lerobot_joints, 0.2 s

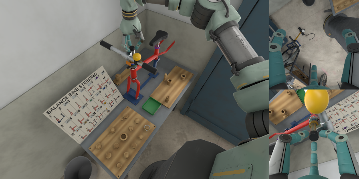R joints 111 44 -112 62 -109 110 134, 591 -403 452, 0 0 -100, 90 43 0, 31, tips 0 -24 146, 21 12 147, -20 12 147. L joints 135 59 -106 102 -114 137 -97, 408 349 594, 0 0 -100, 0 -100 0, 142, tips 0 82 147, 71 -41 147, -71 -41 147. Torso joints 485. Base. Camera 246 47 897, 34 -45 -82, -82 -57 -3
{"right_j1.pos": 110.7, "right_j2.pos": 43.7, "right_j3.pos": -112.2, "right_j4.pos": 61.7, "right_j5.pos": -108.9, "right_j6.pos": 109.8, "right_j7.pos": 134.0, "right_grip.pos": 22, "right_thumb_x.pos": 0.0, "right_thumb_y.pos": -23.7, "right_thumb_z.pos": 146.5, "right_index_x.pos": 20.5, "right_index_y.pos": 11.7, "right_index_z.pos": 146.5, "right_middle_x.pos": -20.3, "right_middle_y.pos": 11.7, "right_middle_z.pos": 146.5, "left_j1.pos": 134.9, "left_j2.pos": 58.7, "left_j3.pos": -105.8, "left_j4.pos": 102.3, "left_j5.pos": -114.3, "left_j6.pos": 136.9, "left_j7.pos": -97.1, "left_grip.pos": 100, "left_thumb_x.pos": 0.0, "left_thumb_y.pos": 82.0, "left_thumb_z.pos": 146.6, "left_index_x.pos": 71.1, "left_index_y.pos": -41.0, "left_index_z.pos": 146.5, "left_middle_x.pos": -71.1, "left_middle_y.pos": -41.0, "left_middle_z.pos": 146.5, "t1.pos": 485.0, "forward.pos": 0.0, "left.pos": 0.0, "turn_left.pos": 0.0}

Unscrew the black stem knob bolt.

{"right_j1.pos": 109.9, "right_j2.pos": 44.1, "right_j3.pos": -111.8, "right_j4.pos": 62.4, "right_j5.pos": -109.0, "right_j6.pos": 108.9, "right_j7.pos": 134.9, "right_grip.pos": 22, "right_thumb_x.pos": 0.0, "right_thumb_y.pos": -23.8, "right_thumb_z.pos": 146.5, "right_index_x.pos": 20.7, "right_index_y.pos": 11.6, "right_index_z.pos": 146.5, "right_middle_x.pos": -20.5, "right_middle_y.pos": 11.6, "right_middle_z.pos": 146.5, "left_j1.pos": 134.9, "left_j2.pos": 58.7, "left_j3.pos": -105.8, "left_j4.pos": 102.3, "left_j5.pos": -114.3, "left_j6.pos": 136.9, "left_j7.pos": -97.1, "left_grip.pos": 100, "left_thumb_x.pos": 0.0, "left_thumb_y.pos": 82.0, "left_thumb_z.pos": 146.6, "left_index_x.pos": 71.1, "left_index_y.pos": -41.1, "left_index_z.pos": 146.5, "left_middle_x.pos": -71.1, "left_middle_y.pos": -41.0, "left_middle_z.pos": 146.5, "t1.pos": 485.0, "forward.pos": -0.1, "left.pos": -0.1, "turn_left.pos": 0.0}
